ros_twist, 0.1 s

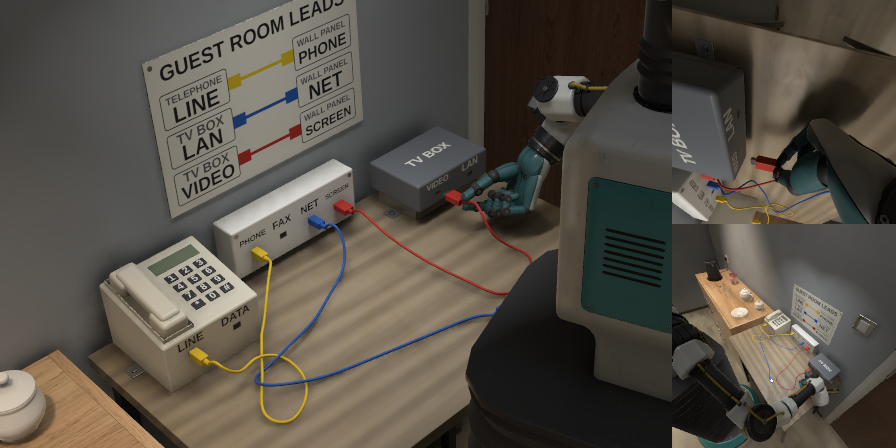R 402 -473 61, 69 72 -12, -14 -4 -99, 0, tips 15 37 125, 16 55 126, 7 45 63, -10 43 56, -22 42 51. Base. Camera -204 886 1070, 44 -69 -57, -86 -50 -7

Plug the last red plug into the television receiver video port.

twist: {linear: {x: 0.029, y: -0.005, z: -0.015}, angular: {x: 0.00, y: 0.00, z: 0.00}}
gripper: {position: 0.000}
thumb: {thumb_x: 0.007, thumb_y: 0.013, thumb_z: -0.007}
index: {index_x: 0.000, index_y: 0.000, index_z: 0.000}
middle: {middle_x: 0.000, middle_y: 0.000, middle_z: 0.000}
ring: {ring_x: 0.000, ring_y: 0.000, ring_z: 0.000}
little: {little_x: 0.000, little_y: 0.000, little_z: 0.000}
cmd_vel: {linear: {x: 0.000, y: 0.000}, angular: {z: 0.00}}
